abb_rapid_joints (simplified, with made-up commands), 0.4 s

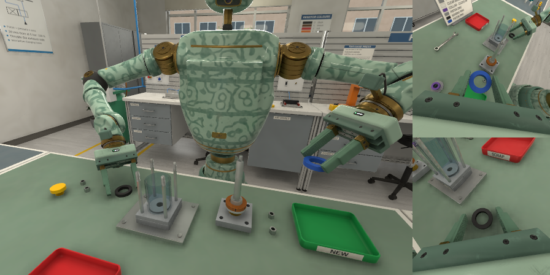R joints 54 68 -78 117 52 -28 26, 477 -218 18, 53 51 -67, 70 -72 1, 64. L joints 63 76 -57 114 126 -59 -24, 481 252 181, 30 -68 -67, -91 -41 1, 48. Torso joints 288. Base. Camera 858 111 351, -91 -21 -37, -24 97 2
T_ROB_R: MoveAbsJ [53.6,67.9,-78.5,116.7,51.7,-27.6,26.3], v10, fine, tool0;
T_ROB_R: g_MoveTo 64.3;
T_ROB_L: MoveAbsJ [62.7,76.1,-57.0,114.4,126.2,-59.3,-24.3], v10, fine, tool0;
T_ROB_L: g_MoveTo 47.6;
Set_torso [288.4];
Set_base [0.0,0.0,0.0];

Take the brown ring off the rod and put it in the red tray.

T_ROB_R: MoveAbsJ [61.8,71.2,-77.3,125.1,60.8,-37.3,29.8], v200, fine, tool0;
T_ROB_L: MoveAbsJ [62.8,76.1,-57.0,114.5,126.3,-59.4,-24.2], v10, fine, tool0;
T_ROB_L: g_MoveTo 37.8;
Set_torso [287.4];
Set_base [0.1,0.0,0.0];
